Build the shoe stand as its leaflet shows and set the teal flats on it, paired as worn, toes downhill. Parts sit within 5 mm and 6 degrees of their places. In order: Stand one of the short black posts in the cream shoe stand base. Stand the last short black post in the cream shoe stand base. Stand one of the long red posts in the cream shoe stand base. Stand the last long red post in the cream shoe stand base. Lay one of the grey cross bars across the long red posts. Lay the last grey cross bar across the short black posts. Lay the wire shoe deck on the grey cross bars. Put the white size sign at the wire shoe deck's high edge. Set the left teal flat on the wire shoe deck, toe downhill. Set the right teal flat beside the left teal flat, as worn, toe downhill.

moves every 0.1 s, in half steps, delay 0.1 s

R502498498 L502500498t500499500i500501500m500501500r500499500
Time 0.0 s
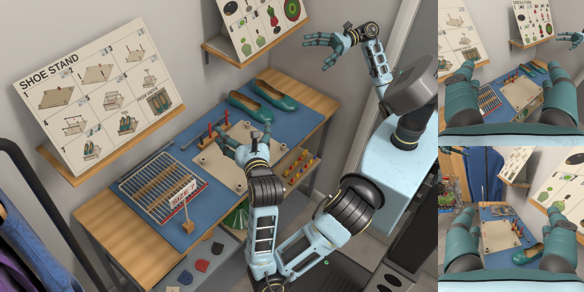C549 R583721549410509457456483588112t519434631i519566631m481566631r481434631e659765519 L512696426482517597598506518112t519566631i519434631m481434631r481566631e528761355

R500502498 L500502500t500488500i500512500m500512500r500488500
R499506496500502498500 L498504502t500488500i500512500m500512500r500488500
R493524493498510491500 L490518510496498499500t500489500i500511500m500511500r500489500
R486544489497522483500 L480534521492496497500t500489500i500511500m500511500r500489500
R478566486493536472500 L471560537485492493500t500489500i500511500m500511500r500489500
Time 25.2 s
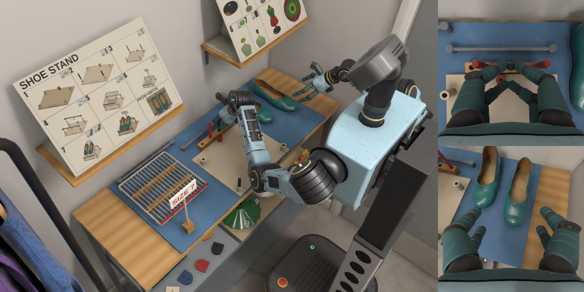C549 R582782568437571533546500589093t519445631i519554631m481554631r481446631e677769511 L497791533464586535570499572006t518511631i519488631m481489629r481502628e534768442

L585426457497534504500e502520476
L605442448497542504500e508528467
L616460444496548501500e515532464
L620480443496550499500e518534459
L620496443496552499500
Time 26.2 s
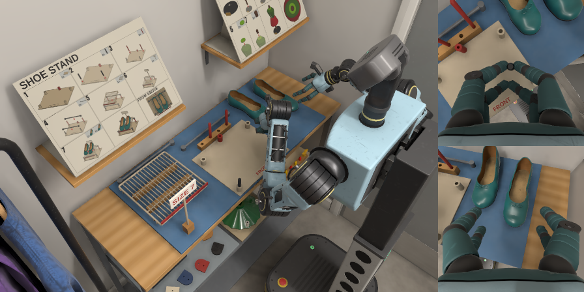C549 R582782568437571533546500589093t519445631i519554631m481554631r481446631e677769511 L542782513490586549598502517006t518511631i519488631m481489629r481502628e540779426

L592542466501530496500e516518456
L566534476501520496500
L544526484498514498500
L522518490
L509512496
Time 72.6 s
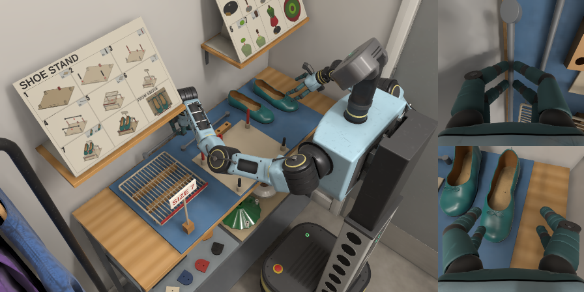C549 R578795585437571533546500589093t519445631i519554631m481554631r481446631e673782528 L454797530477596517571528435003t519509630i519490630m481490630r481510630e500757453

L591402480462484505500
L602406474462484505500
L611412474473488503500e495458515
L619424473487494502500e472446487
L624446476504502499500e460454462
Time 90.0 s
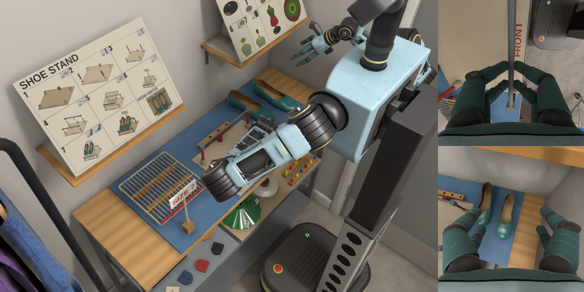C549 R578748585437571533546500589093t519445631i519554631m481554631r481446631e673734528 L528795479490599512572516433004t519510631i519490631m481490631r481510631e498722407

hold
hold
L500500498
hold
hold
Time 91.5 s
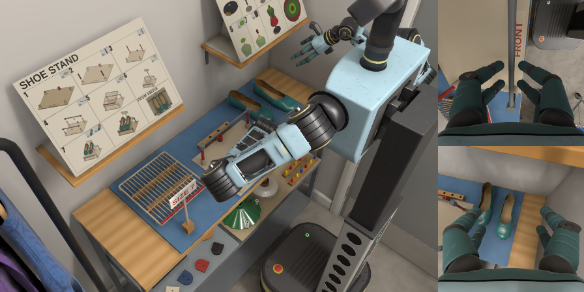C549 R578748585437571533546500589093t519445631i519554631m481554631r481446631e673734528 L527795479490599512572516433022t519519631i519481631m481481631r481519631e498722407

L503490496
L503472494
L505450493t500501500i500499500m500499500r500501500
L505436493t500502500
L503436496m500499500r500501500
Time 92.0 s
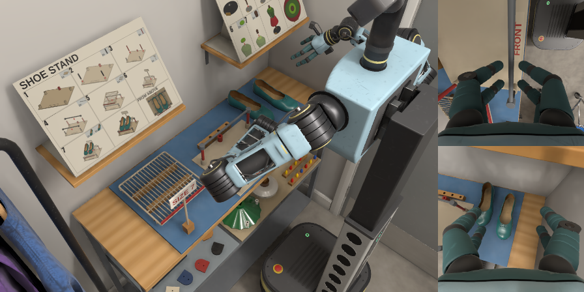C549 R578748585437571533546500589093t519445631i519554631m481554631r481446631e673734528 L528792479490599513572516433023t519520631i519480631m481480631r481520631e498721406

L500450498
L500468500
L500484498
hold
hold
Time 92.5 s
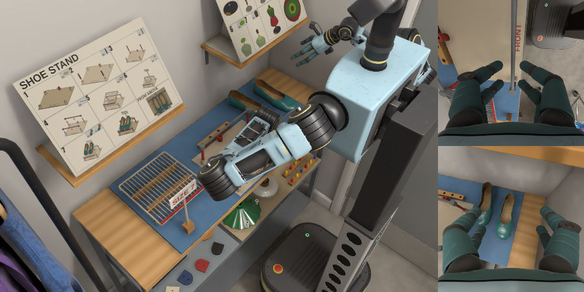C549 R578748585437571533546500589093t519445631i519554631m481554631r481446631e673734528 L528782478490599512572516433026t519521631i519479631m481479631r481521631e496718405

hold
B499501500
B491506500
B479515500
B469522500
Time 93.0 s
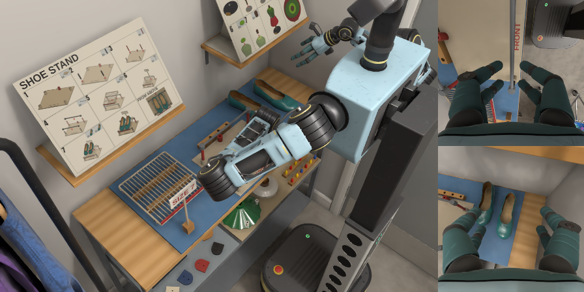C549 R578748584437571532546501589093t519445631i519554631m481554631r481446631e674734527 L528782477490599512572515433026t519521631i519479631m481479631r481521631e496718404

B467523500
B474518500
B488509500
hold
hold
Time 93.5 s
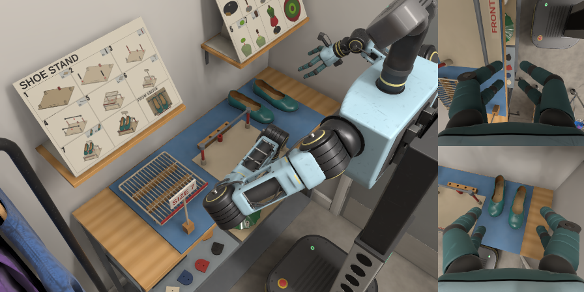C549 R582746564437570534546499589093t519445631i519554631m481554631r481446631e677734511 L532781458490599514572517433026t519521631i519479631m481479631r481521631e500718388

hold
L503498494
hold
hold
hold
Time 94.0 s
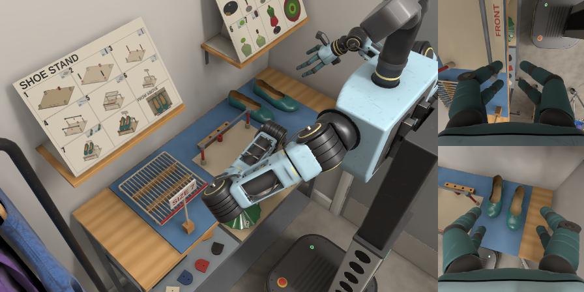C549 R582747567437571533546500589093t519445631i519554631m481554631r481446631e677734511 L532782461490599513572516433026t519521631i519479631m481479631r481521631e500718388

hold
hold
hold
hold
hold
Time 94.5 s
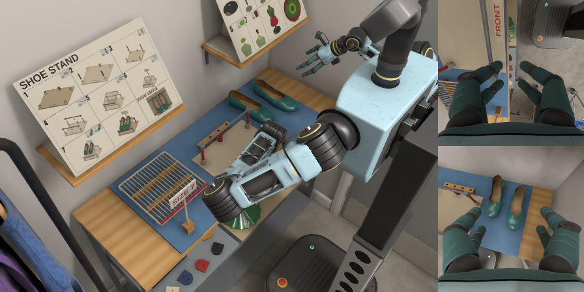C549 R581748568437571533546500589093t519445631i519554631m481554631r481446631e677734511 L532782462490599512572516433026t519521631i519479631m481479631r481521631e500718389

L497500495
L487500494
L464500485
L440500475504500503500
L410504467508500510500
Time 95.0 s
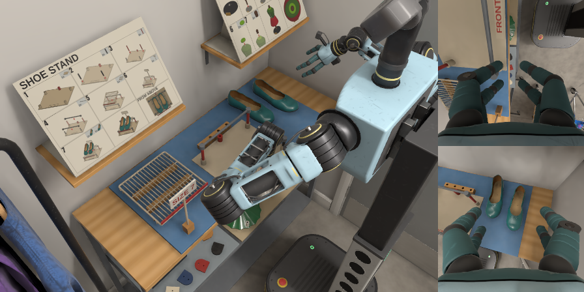C549 R581748568437571533546500589093t519445631i519554631m481554631r481446631e677734511 L528782460490599512572516433026t519521631i519479631m481479631r481521631e499717387

L389510463515498517500
L374516466524498527500
L367522471528498534500
L367528473530498536500
L371532474530500538500
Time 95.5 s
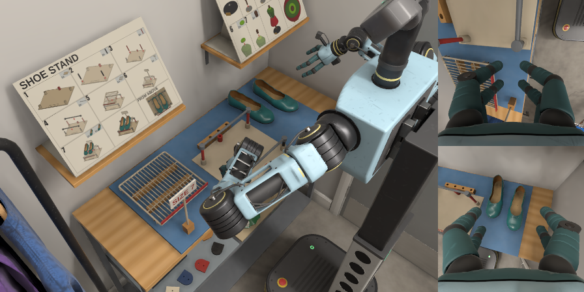C549 R581747568437571533546500589093t519445631i519554631m481554631r481446631e677734511 L504785454475593526569536437026t519521631i519479631m481479631r481521631e500708372

L379536471528500534500
L392536468525500531500
L414532470518500524500
L436526474513500517500
L460524486508500510500
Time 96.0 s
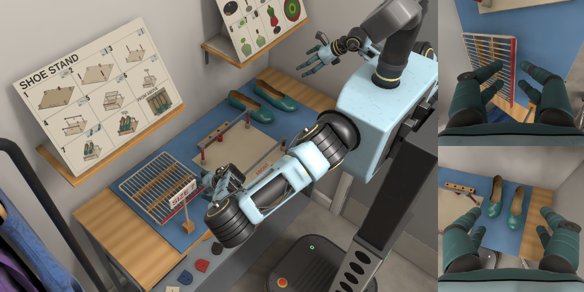C549 R581747568437571533546500589093t519445631i519554631m481554631r481446631e677734511 L480792449456580541559560446026t519521631i519479631m481479631r481521631e503704364

L476522496
L487518502
L495512503
L498508502
hold
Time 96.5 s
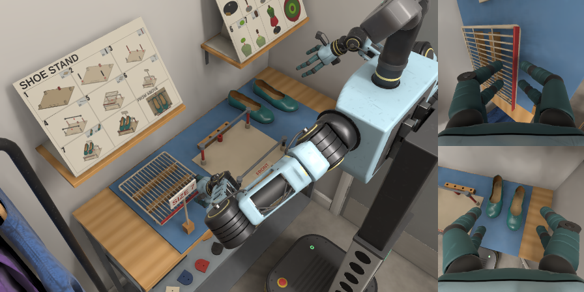C549 R581748568437571533546500589093t519445631i519554631m481554631r481446631e677734511 L475796449454578543557563447026t519521631i519479631m481479631r481521631e503706365

hold
hold
L500502500
L498508502
L495522507e495514517
L490536512
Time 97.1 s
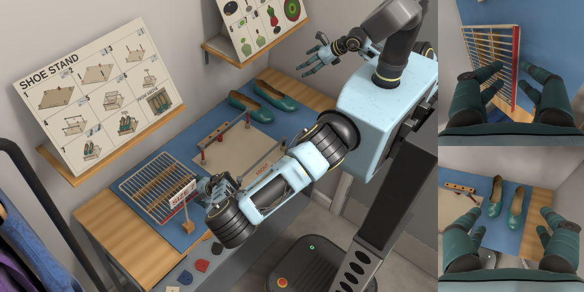C549 R581748568437571533546500589093t519445631i519554631m481554631r481446631e677734511 L474797449454578543557563447026t519521631i519479631m481479631r481521631e503706365

L487542516
L487542516
L492530509
L495518503
hold
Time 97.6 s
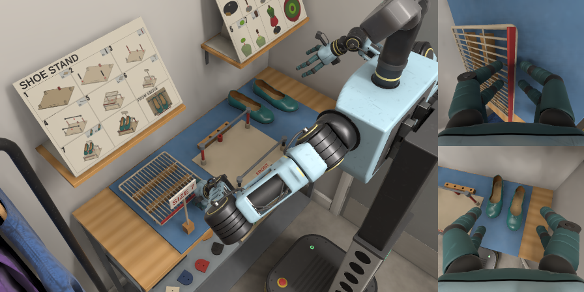C549 R581748568437571533546500589093t519445631i519554631m481554631r481446631e677734511 L472805452454578543557563447026t519521631i519479631m481479631r481521631e503712370

L500502500
hold
Lt500495500i500505500m500505500r500495500
hold
Lt500495500i500505500m500505500r500495500
Lt500495500i500505500m500505500r500495500
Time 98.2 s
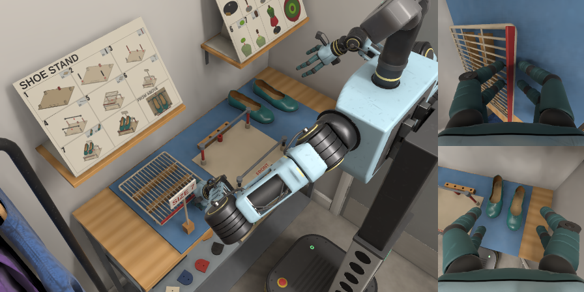C549 R581748568437571533546500589093t519445631i519554631m481554631r481446631e677734511 L471806452454578543557563447019t519518631i519482631m481482631r481518631e503713371

Lt500495500i500505500m500505500r500495500
Lt500494500i500505500m500505500r500495500
Lt500500499i500505500m500505500r500494500
Li500506500m500505500r500497500
Lt500493498i500508497m500508497r500492497
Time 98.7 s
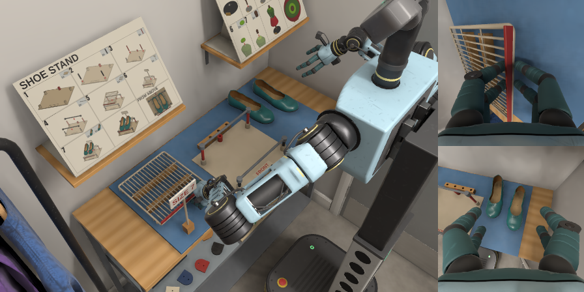C549 R581747568437571533546500589093t519445631i519554631m481554631r481446631e677734511 L472806452454578543557563447008t519512631i519488632m481488631r481512632e503713371

Lt500484494i500521489m500520489r500479489
Lt500477489i500531479m500530480r500467479
Lt500478487i500533476m500532477r500466477
Lt500479488r500469479
L502492498t500481489r500470480
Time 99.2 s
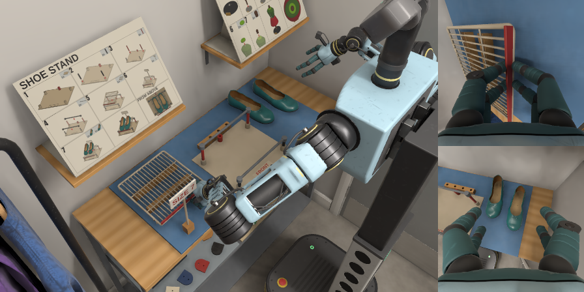C549 R581748568437571533546500589093t519445631i519554631m481554631r481446631e677734511 L471806452455578543558562447000t519508629i519491631m481491630r481509630e503713371

L502484498i500532478
L502470498t500482490m500532477r500471481
L502460500
L506456499
L514458501503500505500
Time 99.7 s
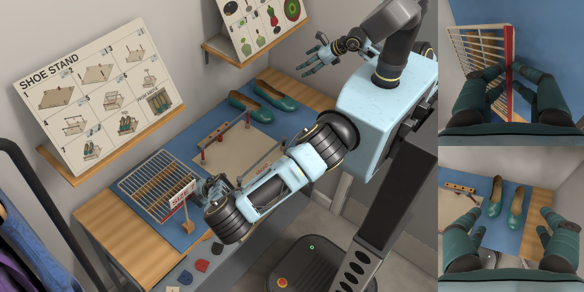C549 R581748568437571533546500589093t519445631i519554631m481554631r481446631e677734511 L472802452455578542558562447000t519507628i519491631m481492630r481508629e502710370

L534454502509502508500
L558448507514502513500
L580440509523504520500
L593436513530506526500
L596436518537508529500
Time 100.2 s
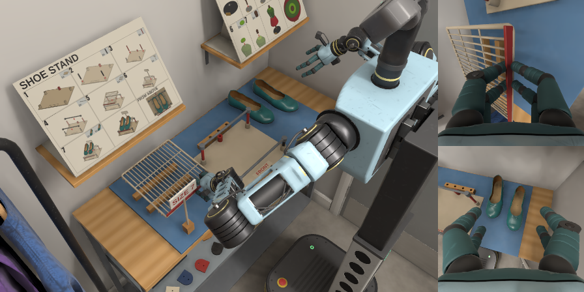C549 R581748568437571533546500589093t519445631i519554631m481554631r481446631e677734511 L479793453451573547554568450000t519507628i519491631m481492630r481508629e504707365

L597440524541508530500t500483491i500532477r500471482
L602446533539508530500e517540505
L608454544536508527500
L613464558527506519500
L618478567
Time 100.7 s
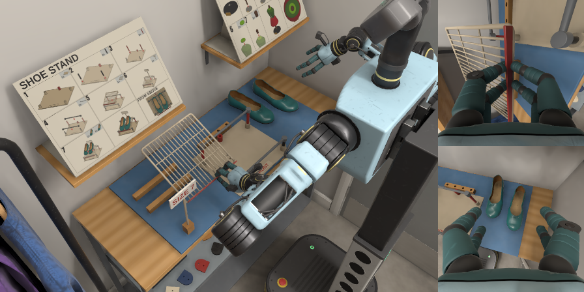C549 R581747568437571533546500589093t519445631i519554631m481554631r481446631e677735511 L500781459442548566537587468000t519507628i519491631m481492630r481508629e508712363

L619492571500498502500
L619504573487496494500e540600581
L618512575476494485500e547598596
L618516575469494480500i500533476r500472482e557592608
L617518571467494480500e569582612
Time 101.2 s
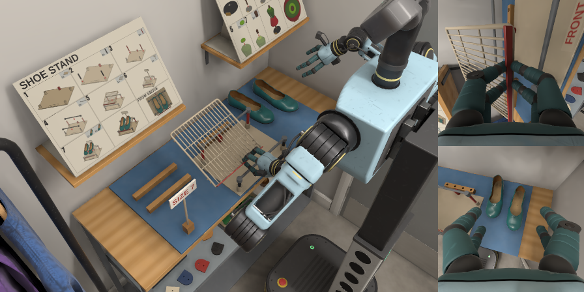C549 R581748568437571533547500589093t519445631i519554631m481554631r481446631e677735511 L524779474441549565538587469000t519507628i519491631m481492630r481508629e515732377

L614520564469494482500e576570608
L602518552478496486500e572552593
L586516540485498491500
L560512527
L538508515
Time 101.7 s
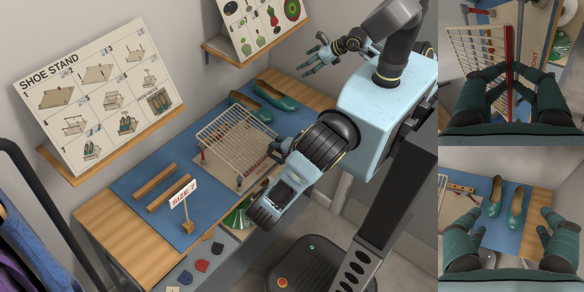C549 R582748568437571533547500589093t519445631i519554631m481554631r481446631e677734511 L546784487446568550550574454000t519507628i519491631m481492630r481508629e530746398

L519508506
L508508501
hold
hold
Li500533475m500532476r500472483
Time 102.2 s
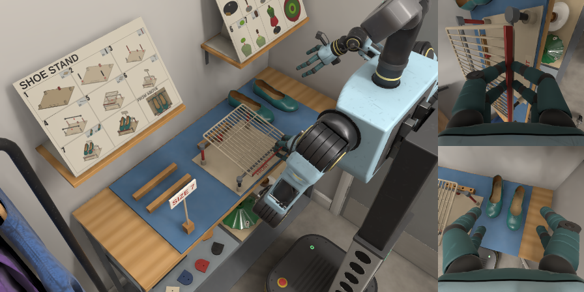C549 R581748568437571533546500589093t519445631i519554631m481554631r481446631e677734511 L551786489447569550551572453000t519507628i519491631m481492630r481508629e534748401

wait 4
L499498496
hold
hold
hold
L500498498501500504500
L499502496503500507500r500473484
L499504494503502507500
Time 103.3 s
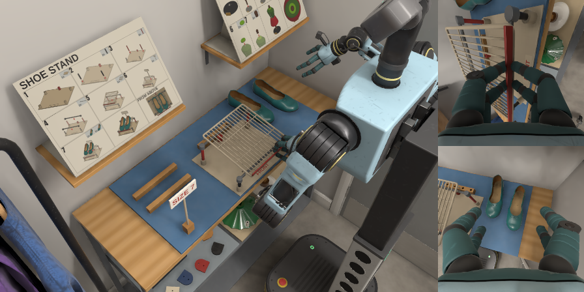C549 R581748568437571533546500589093t519445631i519554631m481554631r481446631e677734511 L551786489447569550550572453000t519507628i519491631m481492630r481508630e533748401

L499508494503502507500
L499510496
L498512498
L498512500
L498512500
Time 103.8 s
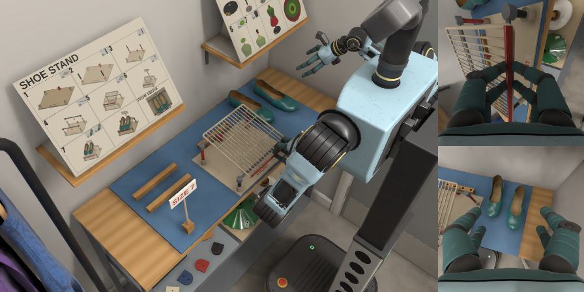C549 R581748568437571533546500589093t519445631i519554631m481554631r481446631e677734511 L551788489446567551548574453000t519507628i519491631m481492630r481508630e533748400

L498512500
L498510500
L498510498
L498510498
L498512498t500483492i500534474m500533475
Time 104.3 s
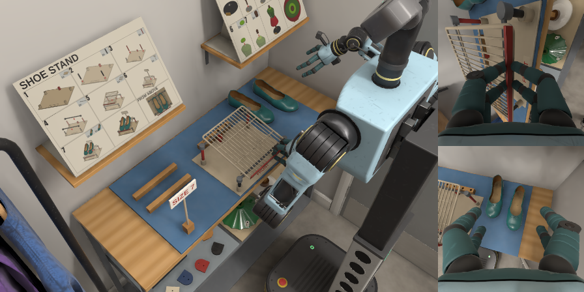C549 R581748568437571533546500589093t519445631i519554631m481554631r481446631e677734511 L550791489446567551548574453000t519507628i519491631m481492630r481508630e534748401

L498510500
hold
L500504498
hold
hold
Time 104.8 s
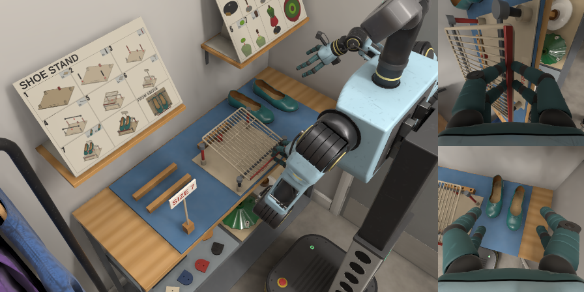C549 R581748568437571533546500589093t519445631i519554631m481554631r481446631e677734511 L550793490446567551548574453000t519507629i519491631m481492630r481508630e534748401

hold
L500498498500500500500t500487494i500527482m500526483r500479490
Lt500496498i500510495m500510495r500493497
Lt500501500i500499500m500499500r500501500
Lt500503500i500497500m500497500r500503500
L499498496t500505501i500496500m500496500r500504500
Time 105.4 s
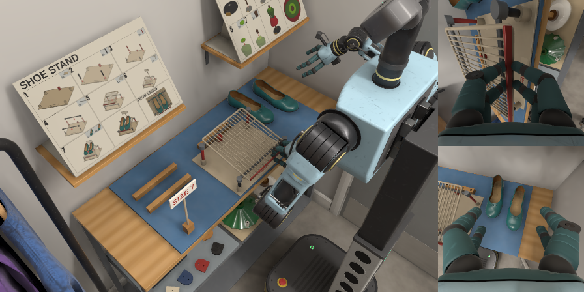C549 R581748568437571533546500589093t519445631i519554631m481554631r481446631e677734511 L550794490446568550549573453002t519508629i519490631m481491631r481510630e534748401

Lt500513501i500488499m500488499r500512500
Lt500514501m500488499r500513500
Lt500508501i500493500m500492500r500508501
hold
Lr500500501
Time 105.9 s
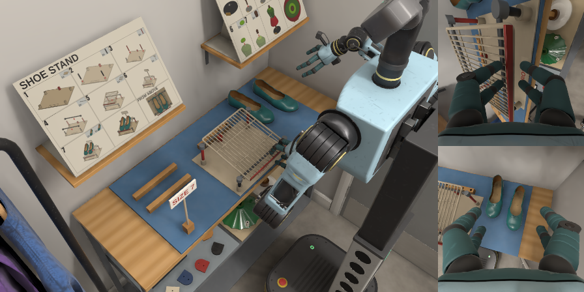C549 R581748568437571533546500589093t519445631i519554631m481554631r481446631e677734511 L550793489446567551548574453028t519522630i519478631m481478630r481522630e534748401

hold
L503494496
L505488493
L513472486
L518458479t500496501i500505500m500504501r500495500e497500495
L519444477503496496500e497498493
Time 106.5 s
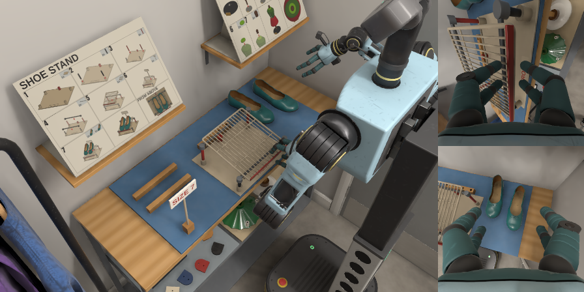C549 R581748568437571533546500589093t519445631i519554631m481554631r481446631e677734511 L551792489446567551548574453028t519522631i519478631m481478631r481522631e534748400

L511438476506490491500t500499500i500501500m500502500r500498500e496498489
L488436479508484479500t500494498i500510497m500509497r500490497
L462440483508476467500t500499500i500501500m500502500r500499500
L436446482505468452500
L422454481505460442500m500498501r500503501
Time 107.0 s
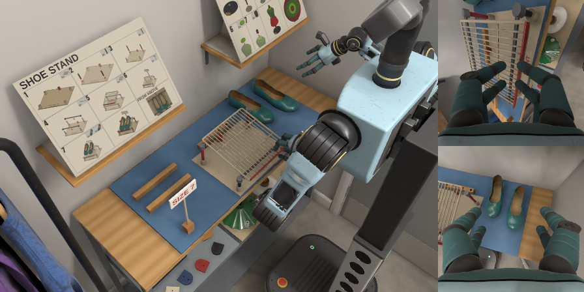C549 R582748568437571533546500589093t519445631i519554631m481554631r481446631e677734511 L551780485450571549559570459014t519516630i519485630m481485630r481514630e532747397

L417462476502456435500
L422470473500454433500
L427476468496452432500e483486470
L429480465494450434500
L430484461492448435500
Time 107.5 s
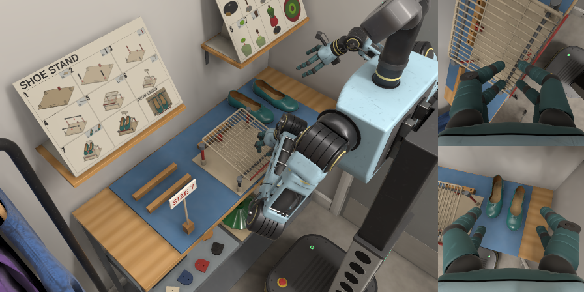C549 R581748568437571533546500589093t519445631i519554631m481554631r481446631e677734511 L535773480474589537593534484019t519518631i519483631m481483631r481517631e528744389

L433488455489446437500
L432488449489444441500
L432490441486442444500
L428490430485438450500e493490472
L426492417485434461500e475470447
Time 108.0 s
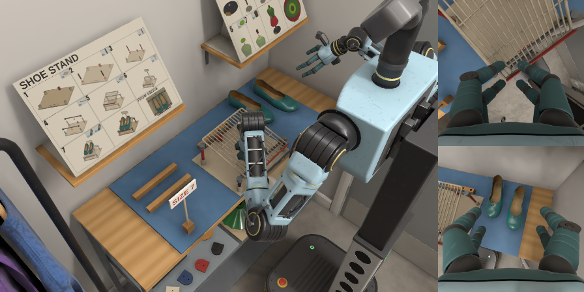C549 R581748568437571533546500589093t519445631i519554631m481554631r481446631e677734511 L521770470505596526597489522019t519518631i519483631m481483631r481517631e528743385

L422492404490432478500e477454416
L422492394497432495500e501452396
L425492386507438520500e543454380
L432492386517448540500e594464379
L437492389526460556500e646464383
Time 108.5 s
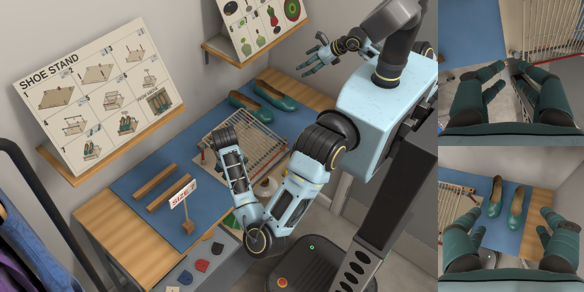C549 R581748568437571533546500589093t519445631i519554631m481554631r481446631e677734511 L504769451508596526573476564019t519518631i519483631m481483631r481517631e528736368

L439492389532470567500e683458400
L436492386536480572500e700442419
L434490386533488573500e696440451
L431490390526498566500e658450481
L431492398518502556500e610468500
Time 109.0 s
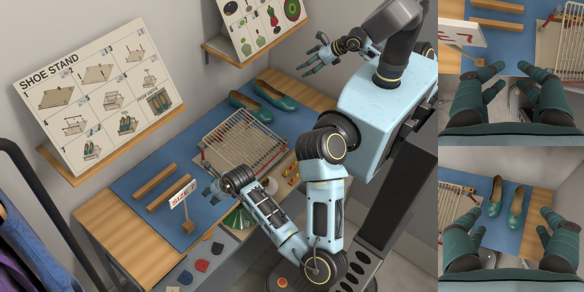C549 R582747568437571533546500589093t519445631i519554631m481554631r481446631e677734511 L490767429462581546565487575019t519518631i519483631m481483631r481517631e562726348

L438494419511502541500e559488509
L445500443505502527500e526508513
L458506472e505524519
L471512495e496532524
L483512505
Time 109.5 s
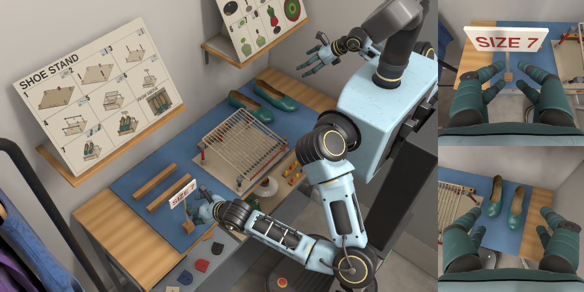C549 R581747568437571533546500589093t519445631i519554631m481554631r481446631e677734511 L477765414443563553568499574019t519518631i519483631m481483631r481517631e575724348

L491510506
hold
L500502502
hold
hold
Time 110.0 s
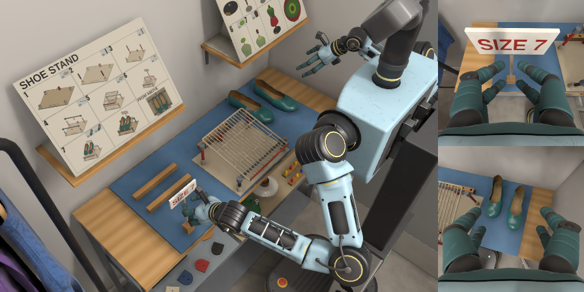C549 R581747568437571533546500589093t519445631i519554631m481554631r481446631e677734511 L475767415443562553568500574019t519518631i519483631m481483631r481517631e574727351

hold
hold
L500500500
L502502502
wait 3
L498502502
L493506505
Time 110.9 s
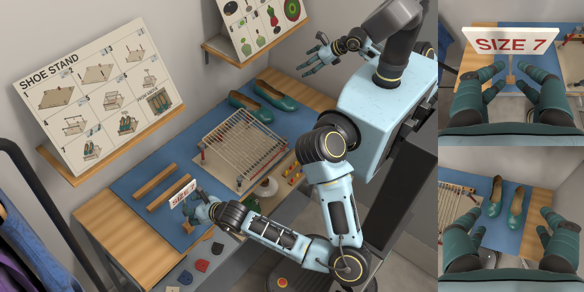C549 R581747568437571533546500589093t519445631i519554631m481554631r481446631e677734511 L475768415443562553568500574019t519518631i519483631m481483631r481517631e574727351

L483516515
L473526524
L468530529
L471530527
L478522518
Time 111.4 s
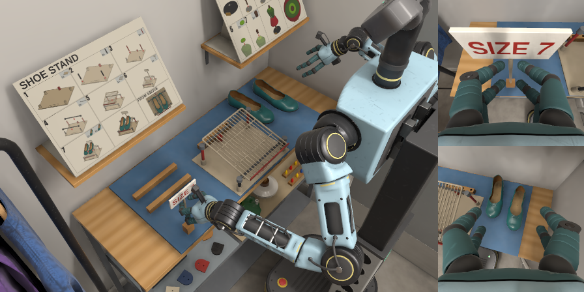C549 R581747568437571533546500589093t519445631i519554631m481554631r481446631e677734511 L471771419443562553568500574019t519518631i519483631m481483631r481517631e570731354

L488514510
hold
hold
L500500500
Lt500494500i500505500m500505500r500495500
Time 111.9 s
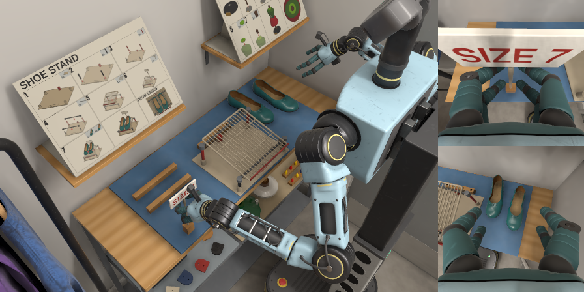C549 R581747568437571533546500589093t519445631i519554631m481554631r481446631e677734511 L468775421443562553568500574019t519518631i519483631m481483631r481517631e566734356

hold
Lt500494500i500505500m500505500r500495500
Lt500494500i500505500m500505500r500495500
Lt500494500i500505500m500505500r500495500
Lt500494500i500505500m500505500r500495500
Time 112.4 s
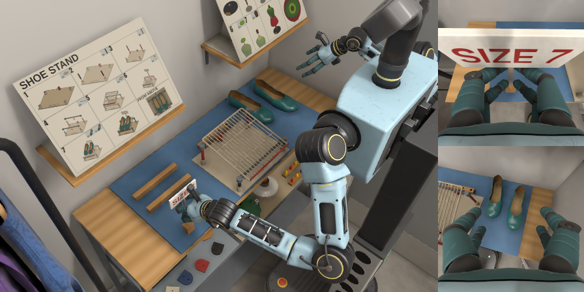C549 R581747568437571533546500589093t519445631i519554631m481554631r481446631e677734511 L468775421443562553568500574004t519509632i519489631m481489631r481511631e566734356

Li500505500m500505500r500495500
L500494498t500498499i500502499m500502499r500498499
L500486498t500494497i500508497m500507497r500493497
L502468498t500495498i500506498m500506498r500494498
L502450500i500506498m500505498r500495498
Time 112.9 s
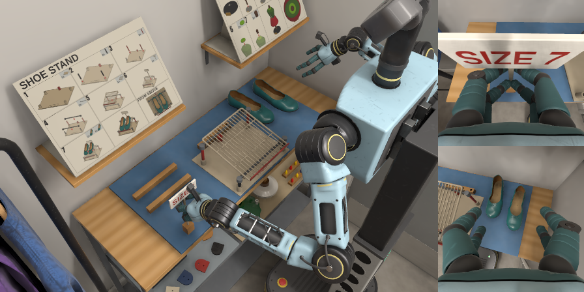C549 R581747568437571533546500589093t519445631i519554631m481554631r481446631e677734511 L468773421443562553568500574000t519505631i519492631m481494631r481506631e566734356

L502434500
L500426502
L500430512
L496438530500500502500
L493456558497500504500
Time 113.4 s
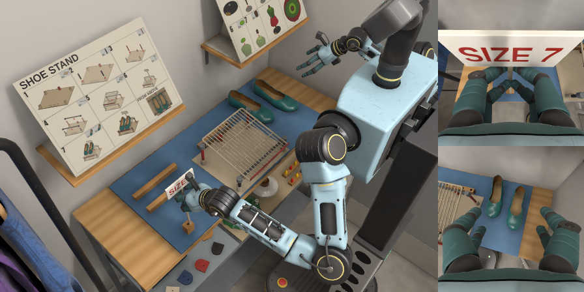C549 R581747568437571533546500589093t519445631i519554631m481554631r481446631e677734511 L468760422443563553568500574000t519504631i519493631m481494631r481506631e565733354

L490470588495500505500m500505498r500495498
L489486612493502507500t500497499i500505498m500506498r500494498
L490498628490502508500t500496498m500506497r500493497e424546569
L493508637488504508500
L496514640488504510500m500507497
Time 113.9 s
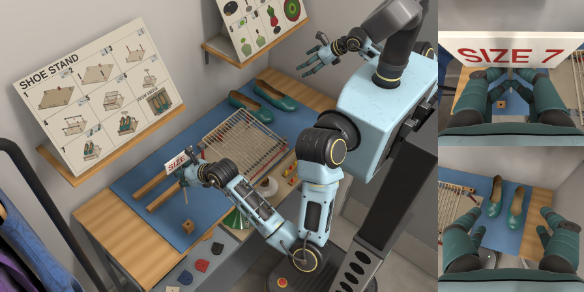C549 R581748568437571533547500589093t519445631i519554631m481554631r481446631e677734511 L466756443440563550568506573000t519502630i519495631m481494631r481506631e554741363

L501516638490504508500i500505497
L507516640490504508500
L511516640
L517516639
L521514638502502500500
